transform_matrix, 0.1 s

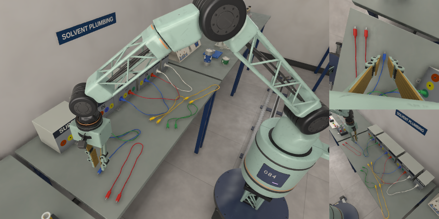R 619 -676 876, 0 0 -100, 23 -97 0, 30. Camera 959 -192 1651, -67 -37 -65, -52 85 5
matrix: 0.973 0.230 0.004 0.619 0.230 -0.973 -0.002 -0.676 0.004 0.002 -1.000 0.876; gripper: 0.030

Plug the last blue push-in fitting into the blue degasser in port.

matrix: 0.973 0.230 0.005 0.615 0.230 -0.973 -0.003 -0.677 0.004 0.004 -1.000 0.854
